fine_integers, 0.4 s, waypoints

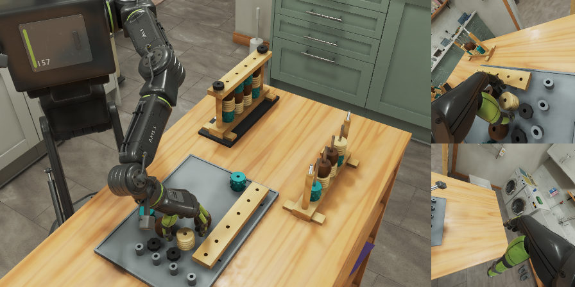R 580 -181 341, 0 0 -100, 100 0 0, 96, tips 15 -12 123, 21 106 124, 4 106 125, -13 107 122, -28 104 102. L 624 178 54, 0 0 -100, -7 -100 0, 56, tips 15 -10 125, 24 -83 126, 6 -79 126, -10 -40 66, -21 -39 60. Base. Camera 1302 27 938, -71 24 -66, 34 94 -2
57976,-18123,34080,-22199,-22199,31,9600,1493,-1202,12307,2111,10563,12425,394,10632,12533,-1255,10667,12163,-2815,10435,10223,62395,17774,5435,31371,-1128,-69,5586,1498,-1030,12476,2368,-8300,12579,641,-7933,12580,-974,-4000,6583,-2140,-3876,5977,0,0,0

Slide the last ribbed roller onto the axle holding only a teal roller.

57981,-18125,34078,-22202,-22203,56,9600,1492,-1201,12307,2113,10562,12425,393,10631,12533,-1256,10666,12164,-2816,10434,10224,62377,17692,3737,31373,-1144,-51,4265,1500,-1512,12475,2367,-7551,12580,639,-6953,12578,-978,-3995,6573,-2117,-3872,5984,2,1,0
